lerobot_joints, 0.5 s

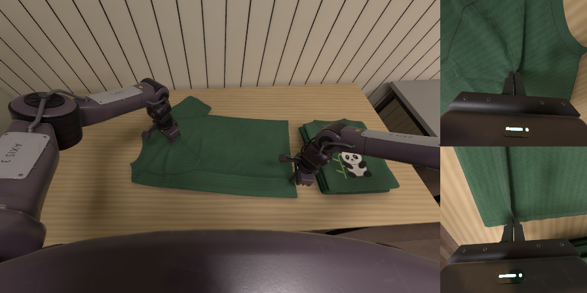R joints 74 58 -113 98 -54 -13 -136, 406 -300 33, 0 0 -100, 99 -12 0, 3. L joints 76 22 -110 52 -62 4 81, 580 213 47, 0 0 -100, 67 74 0, 2. Torso joints 839. Base. Head 0 58. Camera 126 -1 735, 53 0 -85, 0 -100 0
{"right_j1.pos": 74.1, "right_j2.pos": 57.6, "right_j3.pos": -113.3, "right_j4.pos": 97.5, "right_j5.pos": -53.9, "right_j6.pos": -13.2, "right_j7.pos": -135.6, "right_grip.pos": 2, "left_j1.pos": 76.1, "left_j2.pos": 22.2, "left_j3.pos": -110.2, "left_j4.pos": 52.1, "left_j5.pos": -62.0, "left_j6.pos": 4.4, "left_j7.pos": 81.5, "left_grip.pos": 2, "t1.pos": 838.7, "forward.pos": 0.0, "left.pos": 0.0, "turn_left.pos": 0.0, "pan.pos": -0.1, "tilt.pos": 58.0}

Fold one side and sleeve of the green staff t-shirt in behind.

{"right_j1.pos": 74.0, "right_j2.pos": 57.4, "right_j3.pos": -113.3, "right_j4.pos": 97.6, "right_j5.pos": -54.0, "right_j6.pos": -13.4, "right_j7.pos": -135.4, "right_grip.pos": 4, "left_j1.pos": 76.1, "left_j2.pos": 22.4, "left_j3.pos": -110.2, "left_j4.pos": 52.4, "left_j5.pos": -62.0, "left_j6.pos": 4.4, "left_j7.pos": 81.5, "left_grip.pos": 1, "t1.pos": 838.7, "forward.pos": 0.2, "left.pos": 0.0, "turn_left.pos": 0.0, "pan.pos": -0.3, "tilt.pos": 57.9}
